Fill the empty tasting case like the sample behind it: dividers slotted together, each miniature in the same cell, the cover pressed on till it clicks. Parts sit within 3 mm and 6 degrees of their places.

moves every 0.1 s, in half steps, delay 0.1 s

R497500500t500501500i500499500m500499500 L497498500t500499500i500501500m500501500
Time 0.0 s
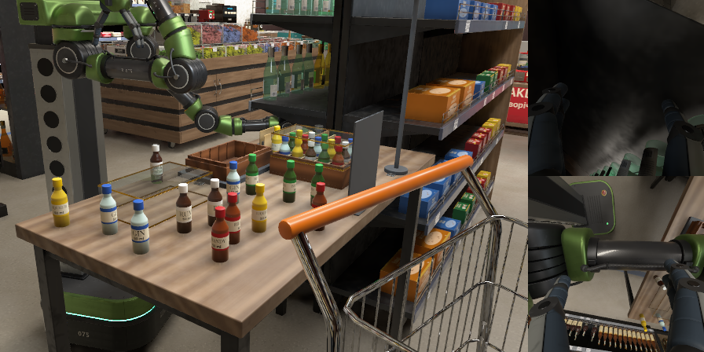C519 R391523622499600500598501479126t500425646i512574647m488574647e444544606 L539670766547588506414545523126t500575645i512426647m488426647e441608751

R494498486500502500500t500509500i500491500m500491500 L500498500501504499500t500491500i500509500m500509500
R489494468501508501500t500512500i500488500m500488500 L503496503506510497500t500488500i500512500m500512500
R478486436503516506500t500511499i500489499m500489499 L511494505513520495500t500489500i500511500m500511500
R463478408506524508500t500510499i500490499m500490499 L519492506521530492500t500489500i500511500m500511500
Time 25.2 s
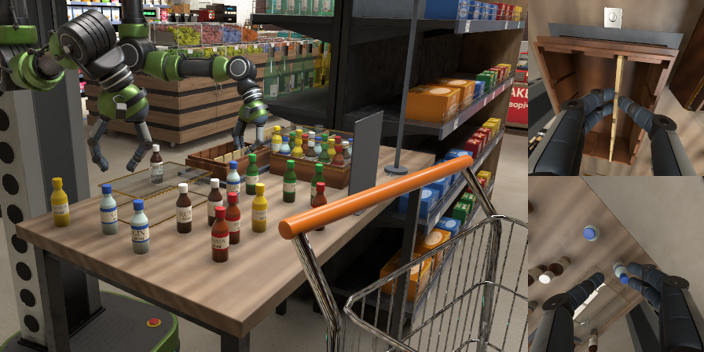C519 R433570469485599495406484470032t500475646i512524647m488524647e364532523 L490596591480598496583515446000t500510645i512493647m488493647e403532627

Lt500503499i500496499m500497499
Lt500508500i500490500m500490500
Lt500511500i500489500m500488500
Lt500508501i500491500
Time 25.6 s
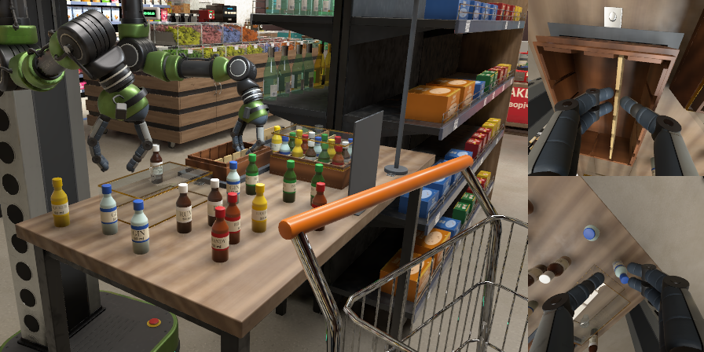C519 R433570469485599495406484470032t500475646i512524647m488524647e364532523 L490597591480598496583515446012t500515644i512486646m488486646e403532627

Lt500507501i500495500m500495500
hold
Lt500506501
Lt500506502
L502496500t500507502
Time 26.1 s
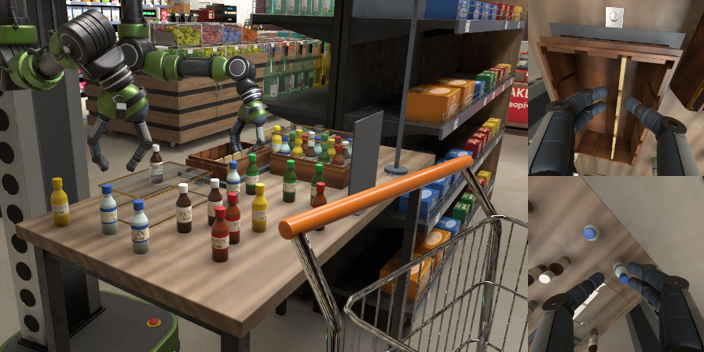C519 R433570469485599495406484470032t500475646i512524647m488524647e364532523 L489596591480598496583514446023t500520644i512479646m488479647e403532627

L502492500t500507502
L502482500
L502468500t500506501
L500456500
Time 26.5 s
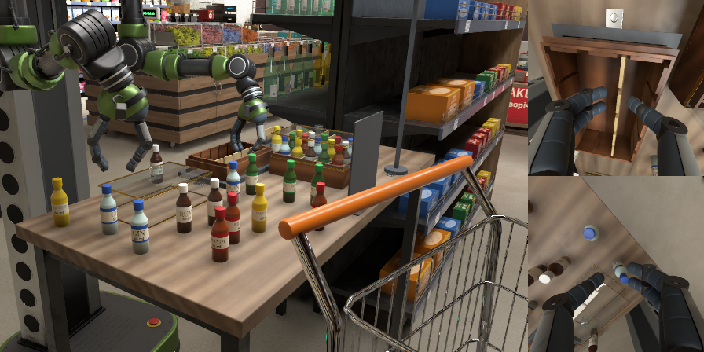C519 R433570469485599495406484470032t500475646i512524647m488524647e364532523 L490595591480598496583514446028t500524646i512479646m488479647e403532627

L500450502t500499500
L510444513t500496499
L529432530502500500500
L554428551504500497500t500497499
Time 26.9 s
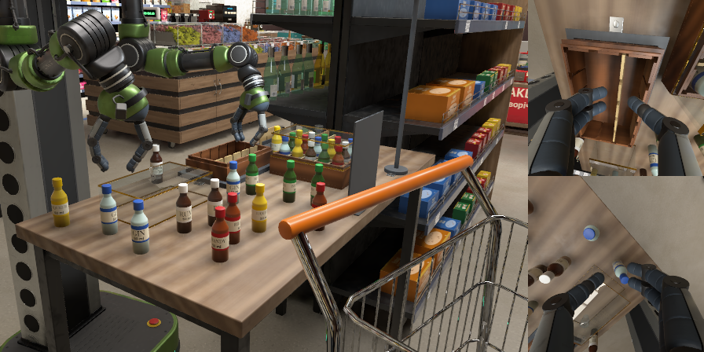C519 R433570469485599495406484470032t500475646i512524647m488524647e364532523 L491586592480598496583514446028t500524646i512479646m488479647e403532627

L572438566505500495500
L584456577507500495500
L587470585507500495500
L589482586507500495500
